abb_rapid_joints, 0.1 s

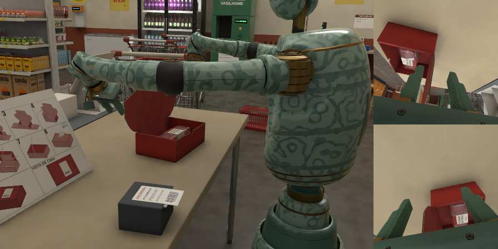R joints 96 49 -79 90 131 -106 -11, 546 -245 192, 2 25 -97, -100 8 0, 82. L joints 97 35 -86 47 160 -105 -51, 627 238 197, -6 -64 -77, 100 -8 -1, 40. Torso joints 284. Base. Camera -4 1207 502, 34 -89 -29, -93 -37 2
T_ROB_R: MoveAbsJ [96.0,49.2,-79.2,90.1,131.4,-106.5,-10.8], vmax, fine, tool0;
T_ROB_R: g_MoveTo 81.6;
T_ROB_L: MoveAbsJ [97.3,35.4,-85.9,46.7,159.7,-105.1,-51.2], vmax, fine, tool0;
T_ROB_L: g_MoveTo 39.6;
Set_torso [284.5];
Set_base [0.0,0.0,0.0];

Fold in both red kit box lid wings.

T_ROB_R: MoveAbsJ [101.5,40.1,-81.0,78.5,134.1,-113.3,-9.0], vmax, fine, tool0;
T_ROB_L: MoveAbsJ [97.4,35.6,-85.9,47.1,159.7,-104.9,-51.0], vmax, fine, tool0;
Set_base [0.1,0.0,0.0];
